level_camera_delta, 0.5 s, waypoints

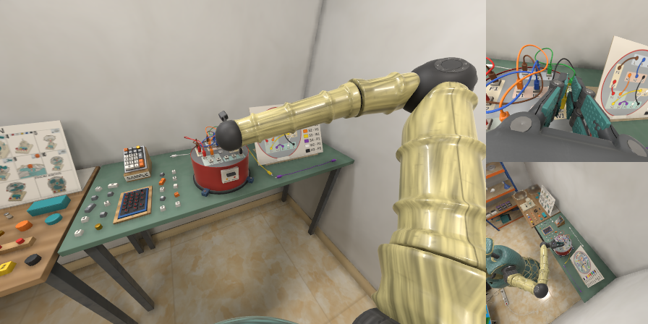R -53 292 632, -8 42 91, 100 -1 9, 10. Base. Head -18 34. Camera 494, 0 56 83, 100 0 0

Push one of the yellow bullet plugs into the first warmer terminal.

R500500500500500500498 B500500500
